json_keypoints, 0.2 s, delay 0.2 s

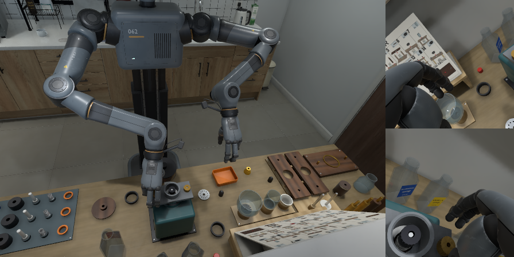R 618 -44 218, 1 1 -100, 95 -30 1, 70, tips 16 4 124, 27 90 125, 6 90 124, -13 41 67. L 529 230 294, 1 0 -100, -100 -2 -1, 77, tips 16 0 124, 28 -93 125, 6 -94 124, -13 -41 66. Base. Camera 1033 -76 915, -70 23 -68, 24 97 8
{"right": {"points": [616.9, -45.5, 338.2, 575.0, -30.6, 218.0, 660.8, -57.9, 218.4], "thumb": [16.5, 3.5, 123.9], "index": [27.5, 90.0, 125.0], "middle": [5.6, 90.0, 124.3], "ring": [-13.1, 40.7, 66.8]}, "left": {"points": [528.3, 230.3, 414.3, 480.7, 229.2, 293.9, 578.1, 231.3, 294.8], "thumb": [16.5, 0.2, 123.8], "index": [27.8, -93.4, 124.7], "middle": [5.6, -93.9, 124.3], "ring": [-13.2, -40.7, 66.3]}, "base": [0.0, 0.0, 0.000]}

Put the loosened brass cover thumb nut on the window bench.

{"right": {"points": [613.1, -43.3, 338.0, 572.0, -27.5, 217.7, 655.8, -60.2, 218.4], "thumb": [16.5, 3.7, 123.9], "index": [27.6, 89.9, 125.0], "middle": [5.6, 89.4, 124.3], "ring": [-13.1, 40.9, 66.9]}, "left": {"points": [528.3, 229.6, 414.4, 480.8, 228.6, 293.9, 578.0, 230.7, 294.8], "thumb": [16.2, 0.5, 123.8], "index": [27.5, -93.7, 124.6], "middle": [5.6, -94.4, 124.3], "ring": [-13.2, -40.7, 66.4]}}
